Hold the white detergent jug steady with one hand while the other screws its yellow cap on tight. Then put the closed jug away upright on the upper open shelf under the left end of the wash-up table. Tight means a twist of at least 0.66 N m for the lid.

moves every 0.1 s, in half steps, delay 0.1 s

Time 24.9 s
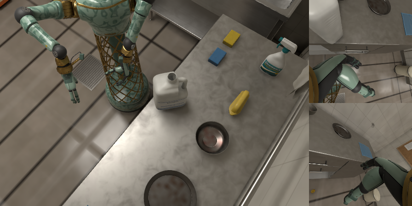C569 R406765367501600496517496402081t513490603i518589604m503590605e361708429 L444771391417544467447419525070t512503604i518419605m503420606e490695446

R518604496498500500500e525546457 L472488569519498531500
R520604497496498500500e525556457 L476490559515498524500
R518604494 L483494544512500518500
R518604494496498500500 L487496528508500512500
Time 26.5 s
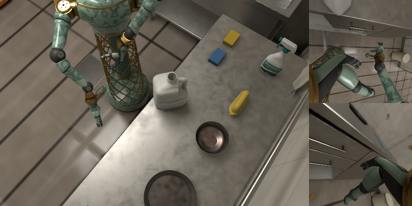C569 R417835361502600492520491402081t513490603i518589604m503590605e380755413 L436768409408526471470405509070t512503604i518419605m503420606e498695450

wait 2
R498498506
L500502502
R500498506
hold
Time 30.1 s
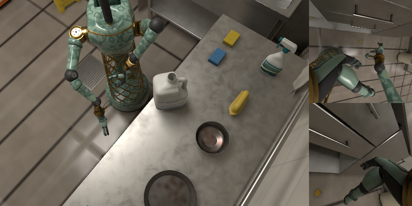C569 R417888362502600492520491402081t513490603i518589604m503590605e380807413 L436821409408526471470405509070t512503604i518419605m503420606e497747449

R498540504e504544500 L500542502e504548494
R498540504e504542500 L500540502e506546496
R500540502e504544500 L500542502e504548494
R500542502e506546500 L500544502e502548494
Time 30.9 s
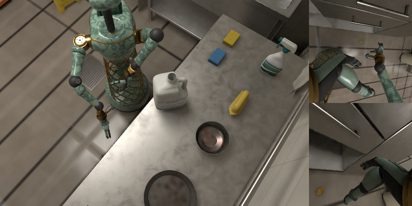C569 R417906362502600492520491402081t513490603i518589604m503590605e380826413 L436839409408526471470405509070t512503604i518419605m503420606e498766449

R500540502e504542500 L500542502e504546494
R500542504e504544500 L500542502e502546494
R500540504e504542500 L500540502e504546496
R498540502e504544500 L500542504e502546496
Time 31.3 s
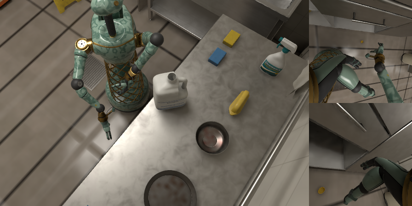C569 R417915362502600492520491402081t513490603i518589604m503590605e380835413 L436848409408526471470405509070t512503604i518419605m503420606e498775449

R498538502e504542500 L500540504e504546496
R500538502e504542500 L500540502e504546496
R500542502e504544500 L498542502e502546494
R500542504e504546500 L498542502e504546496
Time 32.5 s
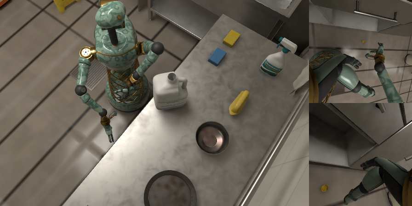C569 R417935362502600492520491402081t513490603i518589604m503590605e380854413 L436868409408526471470405509070t512503604i518419605m503420606e499796450

R500502502 L500504502
R498506502e504510500 L500508502e502512494
R498514502e502516500 L500514502e502518496
R500520502e502524500 L500520502e502526496
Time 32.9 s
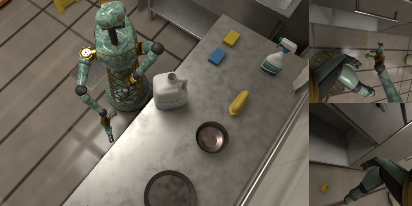C569 R417936362502600492520491402081t513490603i518589604m503590605e380855413 L436869409408526471470405509070t512503604i518419605m503420606e499796449

R500526504e504530500 L500528502e502532496
R500532502e504536500 L500534502e504540496
R500540502e504542500 L500540502e502544496
R500546502e506548500 L500546502e500546494
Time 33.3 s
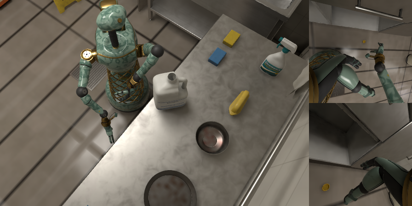C569 R417942362502600492520491402081t513490603i518589604m503590605e380861413 L436876409408526471470405509070t512503604i518419605m503420606e499802450

R500550502e506552502 L500552502e496548490
R500550502e506552502 L500552502e496548490
R500544502e504546500 L500544502e500546494
R498542502e504544500 L500542504e502546496
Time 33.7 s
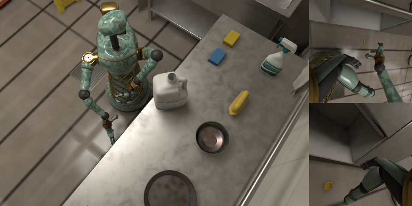C569 R417953362502600492520491402081t513490603i518589604m503590605e381872413 L436886409408526471470405509070t512503604i518419605m503420606e498812448

R498540502e502544500 L500542502e502546496
R500540502e502544500 L500542502e502546496
R500542502e504544500 L500542502e502546496
R500544502e504546500 L500542502e502546496
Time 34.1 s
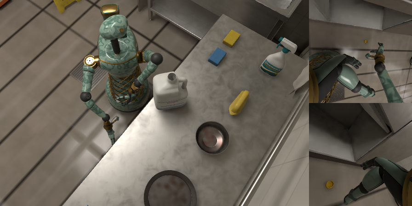C569 R417962362502600492520491402081t513490603i518589604m503590605e380881413 L436896409408526471470405509070t512503604i518419605m503420606e498821449

R500540502e502544500 L500540502e504546496
R500540502e502544500 L500542502e502546496
R500540502e502542500 L500542502e502546496
R500542502e504544500 L500544502e502546494
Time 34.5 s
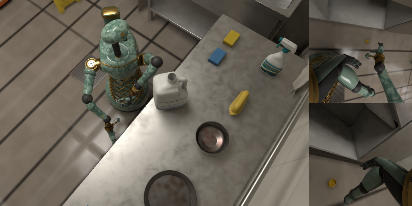C569 R417972362502600492520491402081t513490603i518589604m503590605e381890413 L436905409408526471470405509070t512503604i518419605m503420606e498830449

R500540502e502544500 L500542502e502546496
R500542502e502546500 L500542502e502546496
R498542502e502544500 L500542502e502546496
R500540502e502542500 L500540500e502546496
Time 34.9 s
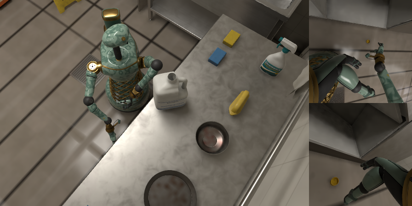C569 R417981362502600492520491402081t513490603i518589604m503590605e381899413 L436914409408526471470405509070t512503604i518419605m503420606e498839449

R500540502e504544500 L500542500e502546496
R500540502e502544500 L500542502e502546496
R500542502e504546500 L500542502e502546496
R500540502e502544500 L500540502e502544496
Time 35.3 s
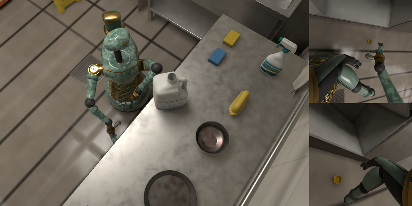C569 R417990362502600492520491402081t513490603i518589604m503590605e380908413 L436923409408526471470405509070t512503604i518419605m503420606e498849448

R500542502e504544500 L500542502e500544496
R498540502e502542500 L500540502e502544496
R500540500e502542500 L500540502e502544496
R500540500e504544500 L500540502e502544496
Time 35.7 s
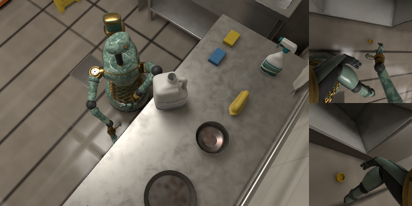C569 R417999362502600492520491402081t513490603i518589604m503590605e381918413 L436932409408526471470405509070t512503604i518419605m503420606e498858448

R500540502e502544500 L500542502e502544496
R500538502e502542500 L500540500e502544496
R500538502e502540500 L500538500e502544496
R500538502e502542500 L500540502e502544496
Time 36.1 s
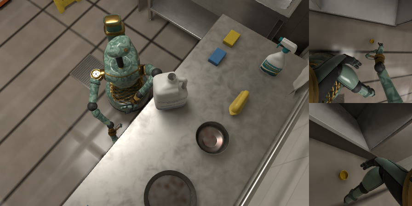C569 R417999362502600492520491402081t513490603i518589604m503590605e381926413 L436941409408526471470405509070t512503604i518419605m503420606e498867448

R500542500e502544500 L500542502e500544496
R500542500e504544500 L500542502e500544496
R500540502e502542500 L500540500e502544496
R500538502e502542500 L500540500e502544496
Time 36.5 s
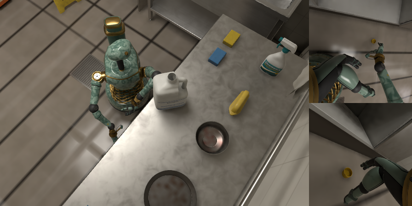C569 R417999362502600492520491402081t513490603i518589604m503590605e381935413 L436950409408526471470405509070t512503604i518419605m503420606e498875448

R498536500e500540500 L500538502e502544498
R498532500e498536498 L500532502e506542502
R500526502e498530498 L500526502e508538504
R500518502e500522498 L500520500e506528500
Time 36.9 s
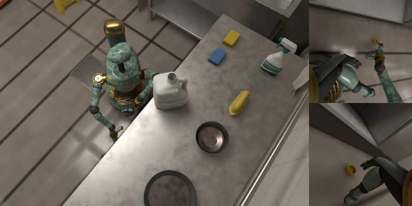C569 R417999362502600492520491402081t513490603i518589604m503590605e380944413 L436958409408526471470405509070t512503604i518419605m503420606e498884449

R500512500 L500512500e502516496
Le500508496
hold
L500502502
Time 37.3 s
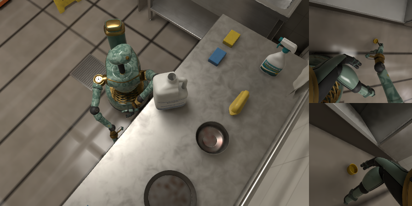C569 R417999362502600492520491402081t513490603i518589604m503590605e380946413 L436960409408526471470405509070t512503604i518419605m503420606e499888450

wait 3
Rt500497499i500504498m500501499
Rt500490495i500511494m500507496
Rt500484490i500517489m500515491
Rt500483488i500518488m500517489
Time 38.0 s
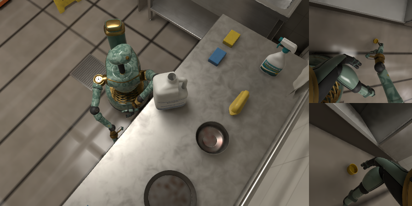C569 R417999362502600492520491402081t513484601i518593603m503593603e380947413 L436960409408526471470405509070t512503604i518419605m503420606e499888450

Rt499488490i500515489m500514490
Ri500511490m500509493
Ri500507493m500504496
Rt501499498i500505494
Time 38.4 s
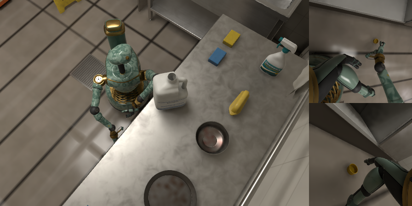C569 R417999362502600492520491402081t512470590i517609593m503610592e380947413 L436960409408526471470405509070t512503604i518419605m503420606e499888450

Ri500503496
Ri501503496
Ri501502496
R500504502
R500510502
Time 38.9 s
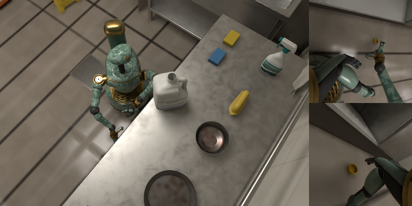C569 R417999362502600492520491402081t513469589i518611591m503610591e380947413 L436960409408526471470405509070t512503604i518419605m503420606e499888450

R502518502i500499500
R502524504
R502534504502498500500
R504540504
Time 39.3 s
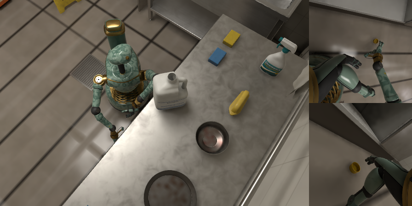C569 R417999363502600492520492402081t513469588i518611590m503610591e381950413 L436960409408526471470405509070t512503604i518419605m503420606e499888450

R504540504502500500500
R504538504502500500500
R502534504
R500530502
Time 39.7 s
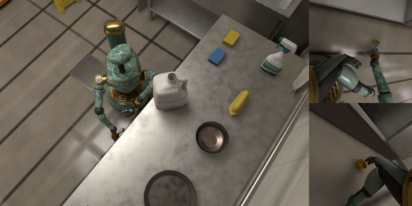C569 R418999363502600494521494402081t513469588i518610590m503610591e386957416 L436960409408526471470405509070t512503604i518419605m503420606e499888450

R498522502
R500516504
R500512502
R500508500
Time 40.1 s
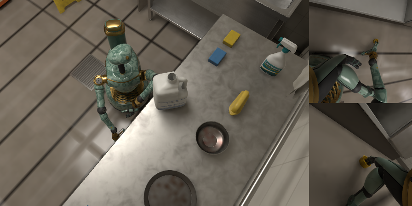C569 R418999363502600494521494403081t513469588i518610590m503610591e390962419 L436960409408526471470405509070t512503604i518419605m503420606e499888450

hold
hold
R498498506502498502500
R494496512506494502500
